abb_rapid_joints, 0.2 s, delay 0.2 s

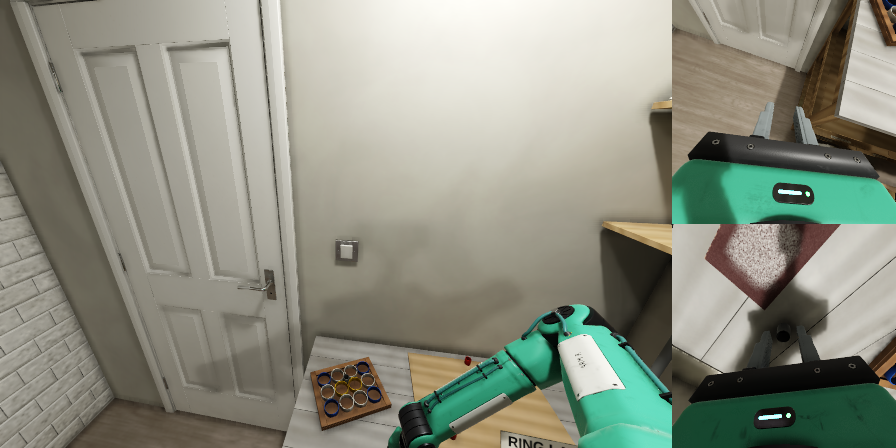R joints 69 61 -124 114 52 -50 -40, 367 -341 792, -1 0 -100, 94 34 -1, 37. L joints 38 58 -92 125 -6 -52 76, 434 189 863, 63 -27 -73, -40 -91 -1, 30. Torso joints 774. Base. Camera 139 -39 1605, 85 -38 -35, -41 -91 0
T_ROB_R: MoveAbsJ [69.1,61.4,-124.1,114.0,51.8,-49.9,-39.8], vmax, fine, tool0;
T_ROB_R: g_MoveTo 37.1;
T_ROB_L: MoveAbsJ [38.0,57.8,-92.3,124.9,-6.4,-51.7,75.5], vmax, fine, tool0;
T_ROB_L: g_MoveTo 29.9;
Set_torso [773.5];
Set_base [0.0,0.0,0.0];

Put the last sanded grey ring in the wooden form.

T_ROB_R: MoveAbsJ [68.8,61.4,-124.0,114.1,50.8,-49.9,-39.1], vmax, fine, tool0;
T_ROB_R: g_MoveTo 0.1;
Set_base [0.0,0.1,0.0];
